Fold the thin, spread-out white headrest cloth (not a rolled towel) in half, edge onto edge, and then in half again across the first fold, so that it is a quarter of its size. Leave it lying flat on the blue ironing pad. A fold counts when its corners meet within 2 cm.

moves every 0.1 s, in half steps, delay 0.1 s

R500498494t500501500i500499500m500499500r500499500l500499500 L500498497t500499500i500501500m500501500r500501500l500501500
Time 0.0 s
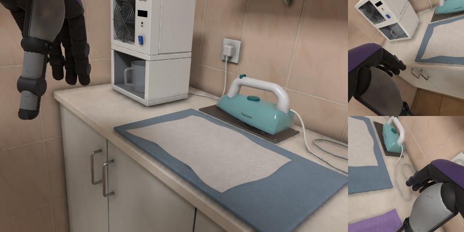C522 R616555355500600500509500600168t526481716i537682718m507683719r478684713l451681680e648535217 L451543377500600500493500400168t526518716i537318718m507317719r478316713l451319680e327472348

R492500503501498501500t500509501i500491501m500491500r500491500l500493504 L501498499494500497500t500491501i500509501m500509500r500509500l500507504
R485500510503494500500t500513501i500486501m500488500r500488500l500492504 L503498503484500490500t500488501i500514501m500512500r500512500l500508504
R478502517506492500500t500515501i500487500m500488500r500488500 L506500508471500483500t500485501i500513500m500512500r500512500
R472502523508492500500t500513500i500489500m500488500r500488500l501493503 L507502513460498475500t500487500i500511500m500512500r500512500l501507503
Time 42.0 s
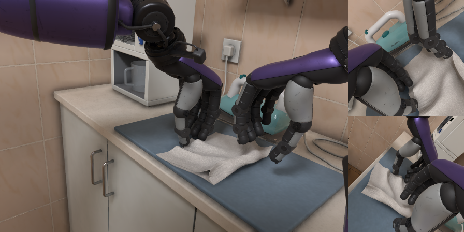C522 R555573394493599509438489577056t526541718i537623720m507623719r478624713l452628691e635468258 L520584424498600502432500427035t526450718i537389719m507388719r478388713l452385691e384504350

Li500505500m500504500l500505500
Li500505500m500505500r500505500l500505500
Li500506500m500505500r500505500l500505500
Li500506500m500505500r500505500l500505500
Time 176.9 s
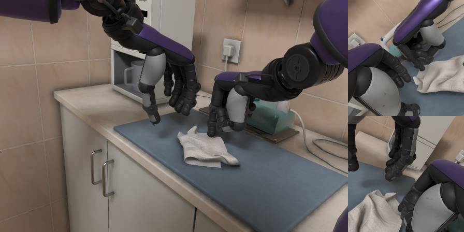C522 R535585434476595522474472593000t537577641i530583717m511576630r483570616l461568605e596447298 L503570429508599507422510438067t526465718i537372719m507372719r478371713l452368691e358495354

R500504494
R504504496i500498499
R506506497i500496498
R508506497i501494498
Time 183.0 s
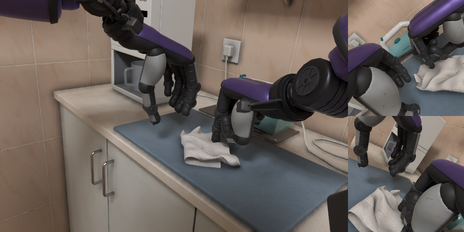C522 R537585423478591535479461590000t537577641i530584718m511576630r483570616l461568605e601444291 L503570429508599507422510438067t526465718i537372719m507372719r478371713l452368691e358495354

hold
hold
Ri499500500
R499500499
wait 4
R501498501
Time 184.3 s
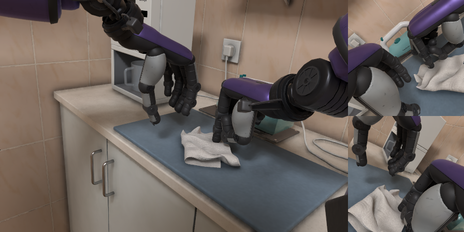C522 R538585424478591535479461590000t537577641i530584718m511576630r483570616l461568605e601445291 L503570429508599507422510438067t526465718i537372719m507372719r478371713l452368691e358495354

R506500506
hold
R501498499
hold
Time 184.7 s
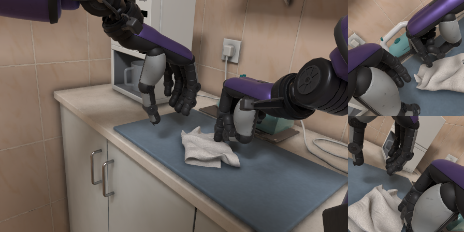C522 R539585426478591535479461590000t537577641i530584718m511576630r483570616l461568605e602446292 L503570429508599507422510438067t526465718i537372719m507372719r478371713l452368691e358495354

hold
hold
R500498500
R501498504
R503500508
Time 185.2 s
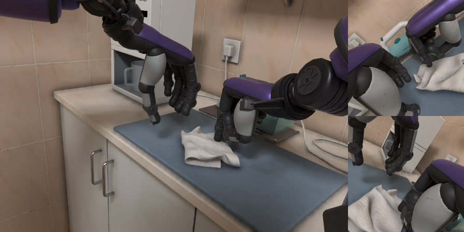C522 R539585426478591535479461590000t537577641i530583718m511576630r483570616l461568605e602446292 L503570429508599507422510438067t526465718i537372719m507372719r478371713l452368691e358495354

R504500510
R504498510
R504498510i499502501
R503498508
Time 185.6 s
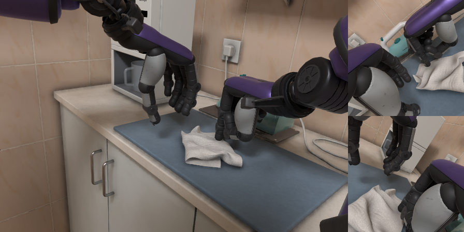C522 R540585428478591535479461590000t537577641i530583718m511576630r483570616l461568605e603448292 L503570429508599507422510438067t526465718i537372719m507372719r478371713l452368691e358495354

R501498504
hold
Ri499503501
hold
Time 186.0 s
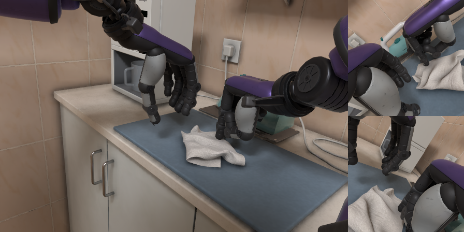C522 R540585430478591535479461590000t537577641i530583718m511576630r483570616l461568605e603448293 L503570429508599507422510438067t526465718i537372719m507372719r478371713l452368691e358495354

hold
hold
R500490497
R501478499
R509466506497496500500
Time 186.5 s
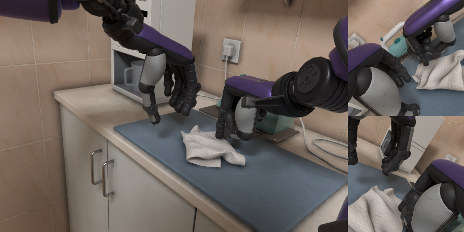C522 R540584430478591535479461590000t537577641i530585718m511576630r483570616l461568605e603448292 L503570429508599506422510438067t526465718i537372719m507372719r478371713l452368691e358495354

R519458512491494497500i500499500
R534460519487494493500
R541468521486496492500i500499500
R543478516487496493500
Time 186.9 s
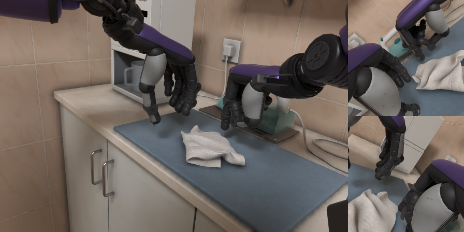C522 R545577432479593529475467591000t537577641i530584718m511576630r483570616l461568605e606448288 L503570429508599507422510438067t526465718i537372719m507372719r478371713l452368691e358495354

R541484512493498496500
R535488507499498496500i500501500
R524492504500500497500
R510496498501500499500
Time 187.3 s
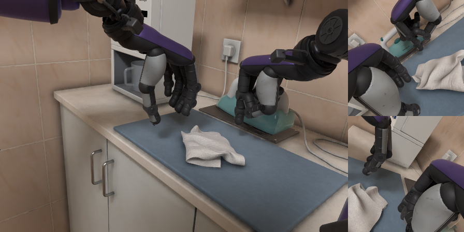C522 R554574435483597520471476593000t537577641i530582717m511576630r483570616l461568605e612453286 L503570429508599507422510438067t526465718i537372719m507372719r478371713l452368691e358495354

hold
R500498497
Ri499503501
R496496499
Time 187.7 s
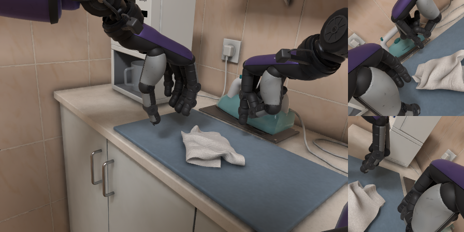C522 R555574435483597520471476593000t537577641i531581717m511576630r483570616l461568605e613455286 L503570429508599506422510438067t526465718i537372719m507372719r478371713l452368691e358495354

R484498499509504503500
R472500500516506507500
R456504499519508510500
R448506502519508510500
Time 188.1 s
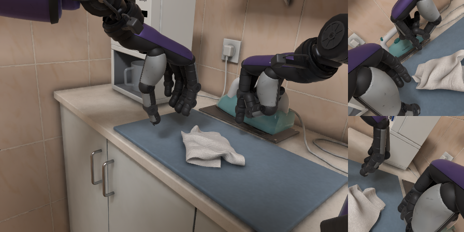C522 R552574436481595526474470592000t537577641i530582717m511576630r483570616l461568605e611452286 L503570429508599506422510438067t526465718i537372719m507372719r478371713l452368691e358495354

R445516505511504505500
R448524505504500501500
R465534502
R480534497
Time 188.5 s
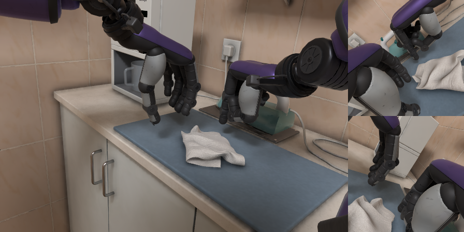C522 R542577438478591536479460589000t537577641i530582717m511576630r483570616l461568605e602448293 L503570429508599506422510438067t526465718i537372719m507372719r478371713l452368691e358495354

R491528494
R499520496
R499510496500500500500
hold
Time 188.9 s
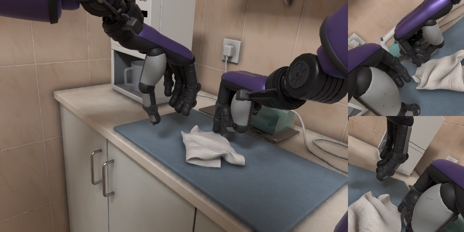C522 R539584438478591536479460589000t537577641i530582717m511576630r483570616l461568605e599450298 L503570429508599507422510438067t526465718i537372719m507372719r478371713l452368691e358495354

hold
hold
hold
hold
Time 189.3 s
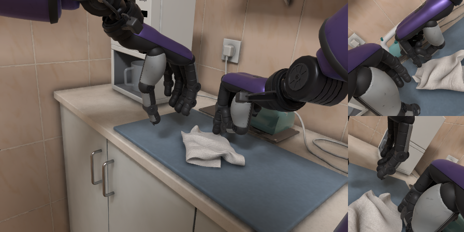C522 R539585438478591536479460589000t537577641i530582717m511576630r483570616l461568605e599450298 L503570429508599507422510438067t526465718i537372719m507372719r478371713l452368691e358495354

hold
R500500497
R500502497
hold
R497502497
Ri500503501
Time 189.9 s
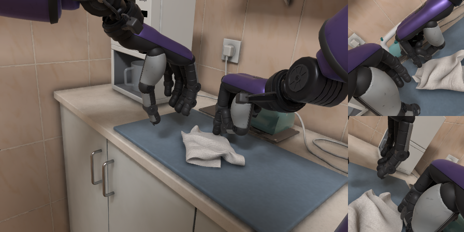C522 R539585438478591536479460589000t537577641i530582717m511576630r483570616l461568605e599451298 L503570429508599507422510438067t526465718i537372719m507372719r478371713l452368691e358495354

hold
R500500497i499504501
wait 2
Ri499505502
R498500493
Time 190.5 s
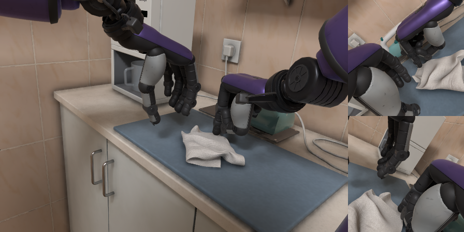C522 R539585438478591536479460589000t537577641i530582717m511576630r483570616l461568605e599451298 L503570429508599507422510438067t526465718i537372719m507372719r478371713l452368691e358495354

R498502490i499505502
R497500489
R497500489
R497502486
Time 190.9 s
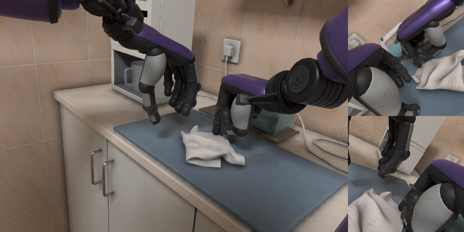C522 R539585437478591536479460589000t537577641i530587719m511576630r483570616l461568605e599450298 L503570429508599506422510438067t526465718i537372719m507372719r478371713l452368691e358495354

R497502486i500499500
R498502490
Ri500496499
Ri501496499
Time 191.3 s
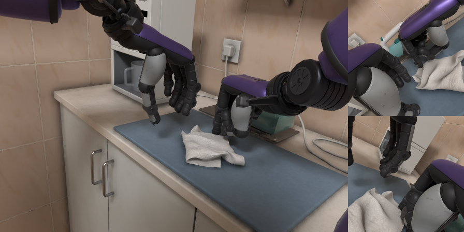C522 R539585435478591536479459589000t537577641i529588719m511576630r483570616l461568605e599449297 L503570429508599506422510438067t526465718i537372719m507372719r478371713l452368691e358495354

R499502496i501495498
Ri501495498
hold
Ri501495499
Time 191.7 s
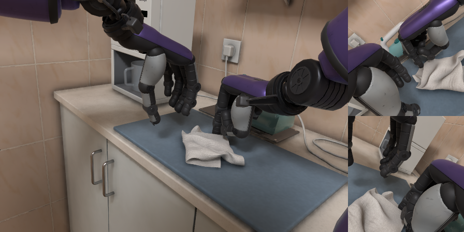C522 R539586435478591536479460589000t537577641i530585718m511576630r483570616l461568605e599449297 L503570429508599507422510438067t526465718i537372719m507372719r478371713l452368691e358495354

Ri501494498
Ri500495499
hold
hold
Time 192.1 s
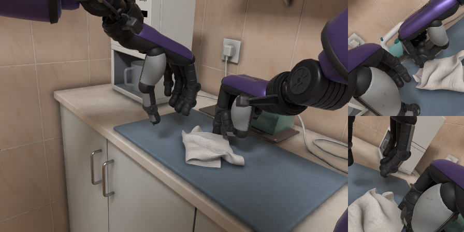C522 R539585435478591536479460589000t537577641i530583718m511576630r483570616l461568605e599449297 L503570429508599507422510438067t526465718i537372719m507372719r478371713l452368691e358495354

hold
R499490499
R500482500
R507466504493498499500i499500500
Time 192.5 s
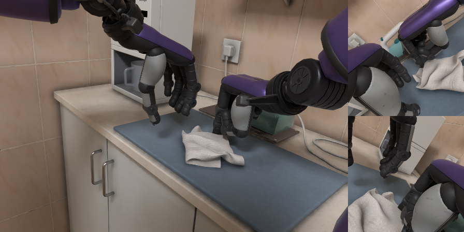C522 R539585435478591536479460589000t537577641i531581717m511576630r483570616l461568605e599449297 L503570429508599506422510438067t526465718i537372719m507372719r478371713l452368691e358495354

R520454508489496497500i499503501
R537452508486494495500
R548466502484494493500
R551478499489496495500
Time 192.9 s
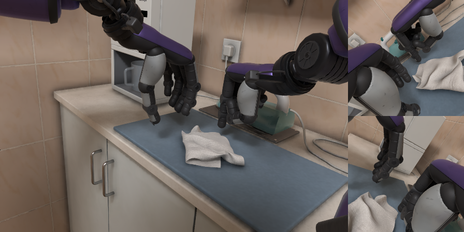C522 R543578436479594528475468591000t537577641i530583718m511576630r483570616l461568605e604448292 L503570429508599507422511438067t526465718i537372719m507372719r478371713l452368691e358495354

R547486495493496496500
R535490492496498496500
R524492493
R510494496501500499500
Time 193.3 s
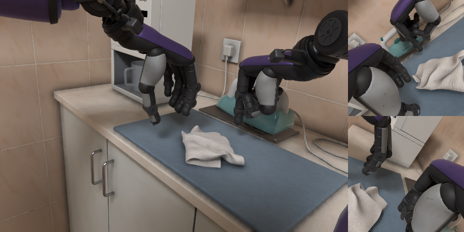C522 R554575435483597519471477593000t537577641i530583718m511576630r483570616l461568605e613455287 L503570429508599507422510438067t526465718i537372719m507372719r478371713l452368691e358495354

hold
hold
hold
hold
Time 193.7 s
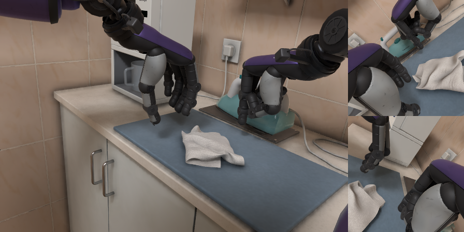C522 R555575435483597519471477593000t537577641i530583718m511576630r483570616l461568605e614456286 L503570429508599506422510438067t526465718i537372719m507372719r478371713l452368691e358495354

hold
R507490479500498497500
R516482457501494496500
R524474437503492494500e529510467
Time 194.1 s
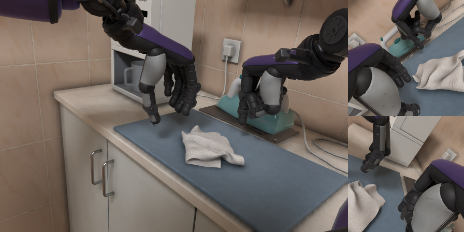C522 R556575434484597519470477593000t537577641i530583718m511576630r483570616l461568605e614455284 L503571429508599506422510438067t526465718i537372719m507372719r478371713l452368691e358495354

R530476423501490493500
R528480419498488493500
R531488419497488492500
R529492425496486493500
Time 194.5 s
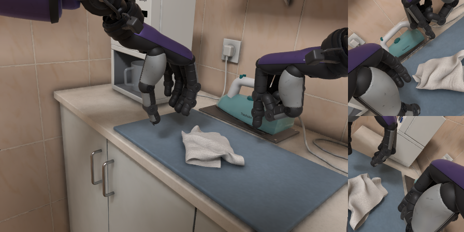C522 R562570419487597522464475590000t537577641i530583718m511576630r483570616l461568605e622452269 L503570429508600506422510438067t526465718i537372719m507372719r478371713l452368691e358495354

R524494432494486494500
R522496446494490494500
R515498459493492496500
R507498476
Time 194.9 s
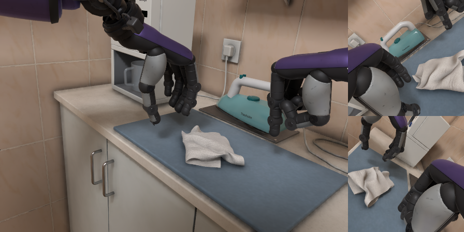C522 R568569405490597522455476586000t537577641i530583718m511576630r483570616l461568605e632458254 L504570429508599506422510438067t526465718i537372719m507372719r478371713l452368691e358495354

hold
hold
hold
R499496496
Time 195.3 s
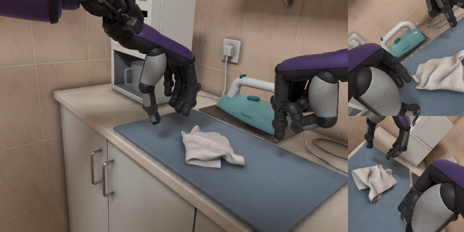C522 R569569402490598519453479586000t537577641i530583718m511576630r483570616l461568605e634461252 L503570429508599507422510438067t526465718i537372719m507372719r478371713l452368691e358495354

hold
hold
R501496496
hold
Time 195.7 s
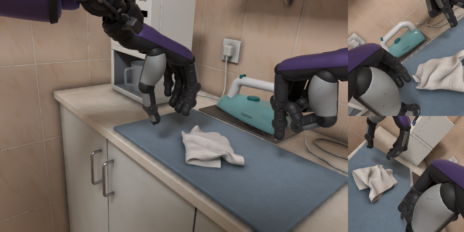C522 R569569402490598518453479586000t537577641i530583718m511576630r483570616l461568605e634461252 L503570429508599506422510438067t526465718i537372719m507372719r478371713l452368691e358495354

hold
hold
R493502499504502504500
R484508502509504511500
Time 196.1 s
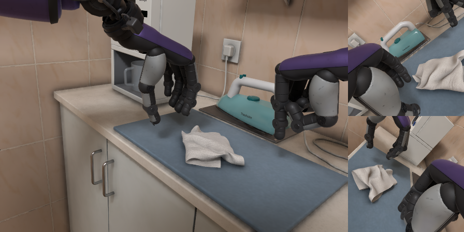C522 R569568402490598519453479586000t537577641i530583718m511576630r483570616l461568605e634461252 L503570429508599506422510438067t526465718i537372719m507372719r478371713l452368691e358495354

R476518502513506518500
R472522503514508522500
R470524502513508521500
R467524502512506517500
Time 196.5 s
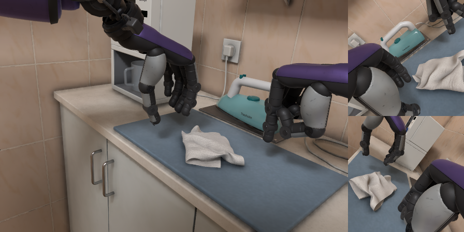C522 R563573404478594527461466586000t537577641i530583718m511576630r483570616l461568605e637467251 L503570429508599507422510438067t526465718i537372719m507372719r478371713l452368691e358495354

R466526501510506513500
R466528501506504508500
R465532499
R467532499501500501500
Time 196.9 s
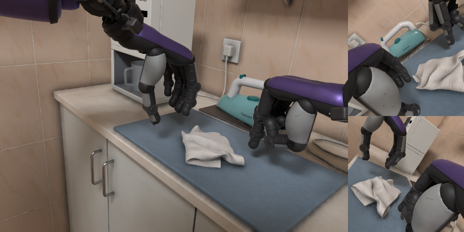C522 R556579406472590533467459585000t537577641i530583718m511576630r483570616l461568605e637470255 L503570429508599507422511438067t526465718i537372719m507372719r478371713l452368691e358495354

R472526495
R474518492e485512547
R481510490
R487508490
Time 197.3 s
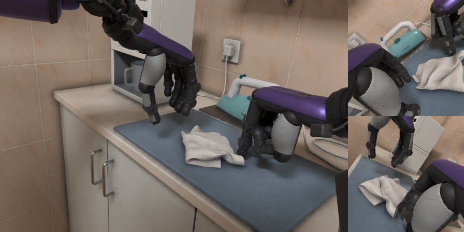C522 R550585405472590533467459585000t537577641i530583718m511576630r483570616l461568605e633467262 L503570429508599507422510438067t526465718i537372719m507372719r478371713l452368691e358495354

hold
hold
hold
hold
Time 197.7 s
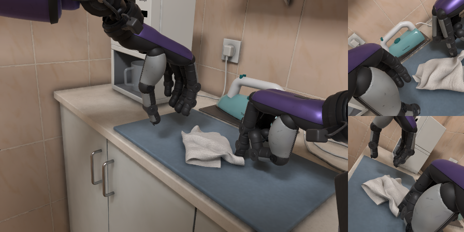C522 R549586405472590533467458585000t537577641i530583718m511576630r483570616l461568605e633466263 L503570429508599506422510438067t526465718i537372719m507372719r478371713l452368691e358495354

R497498497
R497500497
R499502496
hold
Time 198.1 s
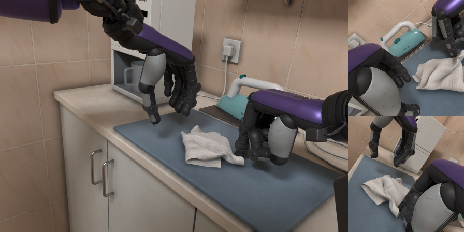C522 R549586405472590533467459585000t537577641i530583718m511576630r483570616l461568605e632467264 L503570429508599507422510438067t526465718i537372719m507372719r478371713l452368691e358495354

hold
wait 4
R500498494
R501498490
R501500487
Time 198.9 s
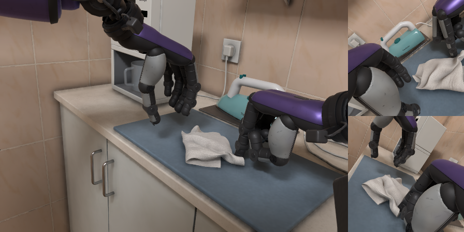C522 R549586405472590533467458585000t537577641i530584718m511576630r483570616l461568605e633467263 L503570429508599506422510438067t526465718i537372719m507372719r478371713l452368691e358495354

R501498487i500499500
R500498486
R501498484
hold
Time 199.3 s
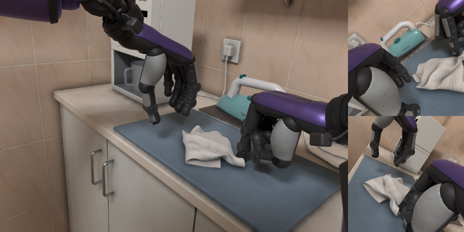C522 R550586403472590533467458585000t537577641i530583718m511576630r483570616l461568605e633467261 L503570429508599506422510438067t526465718i537372719m507372719r478371713l452368691e358495354

R498500493
hold
hold
hold
R500488497
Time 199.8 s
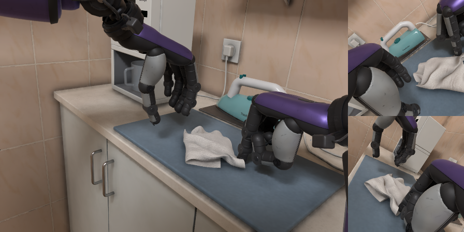C522 R550586401472590533467458585000t537577641i530583718m511576630r483570616l461568605e634466261 L503570429508599506422510438067t526465718i537372719m507372719r478371713l452368691e358495354

R504474501
R516458510497498494500
R529450519494496489500
R540454528491494486500
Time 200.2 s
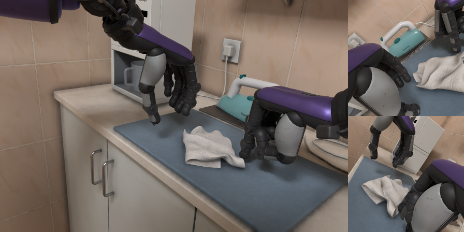C522 R552582402473590533466459585000t537577641i530582717m511576630r483570616l461568605e634465259 L503570429508599506422510438067t526465718i537372719m507372719r478371713l452368691e358495354

R547462532490494485500
R544472532491496486500
R536476529494498489500
R529482522496500490500e482502544
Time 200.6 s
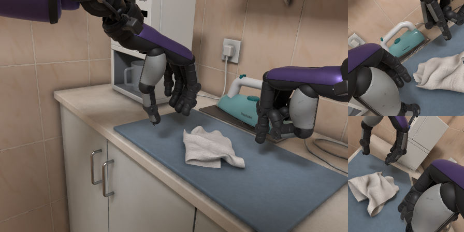C522 R562575409481595524458470586000t537577641i530582717m511576630r483570616l461568605e634466259 L504570429508599507422511438067t526465718i537372719m507372719r478371713l452368691e358495354

R524486518498502493500e481498543
R513494510e486504537
Re491510533
hold
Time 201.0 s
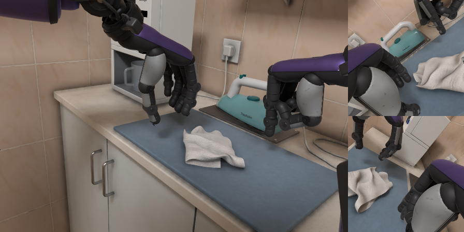C522 R567572413485597520457476587000t537577641i530582717m511576630r483570616l461568605e633466262 L503570429508599507422511438067t526465718i537372719m507372719r478371713l452368691e358495354

hold
L507498498500498500500t500504500i499495500m500495500r500495500l500495500
L516498498500498503500t500512500i499487500m500487500r500487500l500488500
L525498497499496504500t500516500i500484500m500484500r500484500l500484500
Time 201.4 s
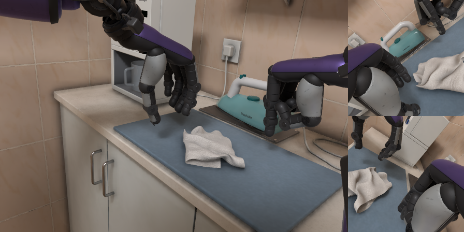C522 R567572414486597521457475587000t537577641i530582717m511576630r483570616l461568605e633465262 L504570429508599506423510437068t526466718i537371719m507371719r478370713l452367691e359495354

L530498498500494506500
R499496496 L530498498500496506500
L530500498500496506500
L530502495503496506500
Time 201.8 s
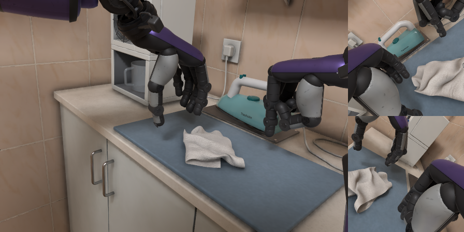C522 R567572413486597521457475587000t537577641i530582717m511576630r483570616l461568605e633465262 L510571429504600504424506435099t526481718i537356719m507355719r478354713l452351691e369494353

L531504494503496506500
L528508494502496507500
L523514494502496507500
L517520494503498506500
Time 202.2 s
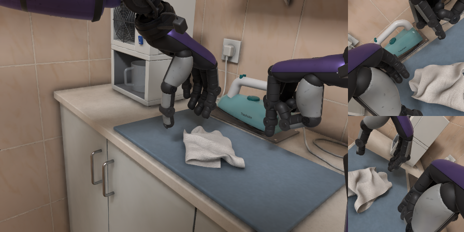C522 R567572413486597521457475587000t537577641i530582717m511576630r483570616l461568605e633465262 L516572429498600503426501433100t526481718i537355719m507355719r478354713l452351691e381494350

L511518494e538540495
L508514494503500503500e530546492
L506510494e528540494
L503508494e521534495
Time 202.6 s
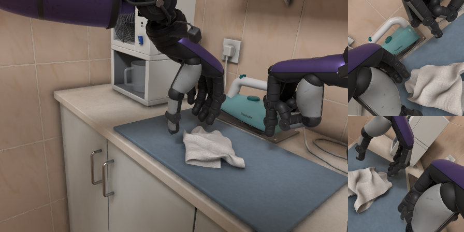C522 R567572414486597521457475587000t537577641i530582717m511576630r483570616l461568605e633465262 L519576428494600503426498432100t526481718i537355719m507355719r478354713l452351691e388497348

hold
hold
hold
hold
